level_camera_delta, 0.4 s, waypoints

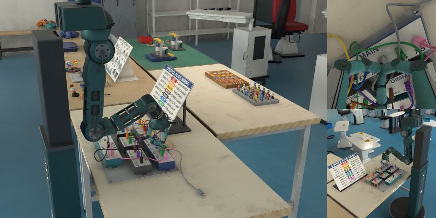R -18 844 1640, 0 100 1, -67 1 -75, 1, tips 0 -10 136, 7 4 135, -8 5 137. Base. Camera 1744, 0 37 93, 100 0 0

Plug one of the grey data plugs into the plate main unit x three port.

R497514496498500502499t500508495i493496495m513493491 B500500500
